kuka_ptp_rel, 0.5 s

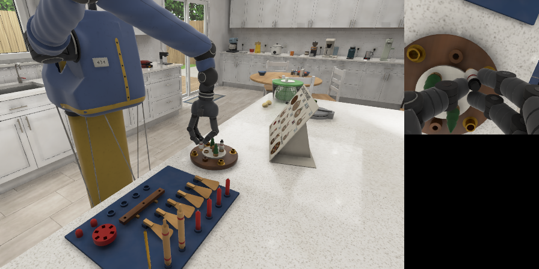R joints 111 7 -118 102 -65 18 -20, 680 90 107, -5 -6 -100, -91 -40 7, 2, tips 0 -14 176, 15 16 178, -15 5 176. Torso joints 778. Base. Camera 1274 -556 530, -62 67 -42, 73 68 0

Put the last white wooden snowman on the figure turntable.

PTP_REL {A1 -0.45, A2 -3.05, A3 -0.25, A4 -1.89, A5 0.99, A6 0.00, A7 -3.46}
GRIP(0.0)
SET_thumb({thumb_x 0.0, thumb_y -1.0, thumb_z 0.9})
SET_index({index_x 0.0, index_y -1.1, index_z -0.5})
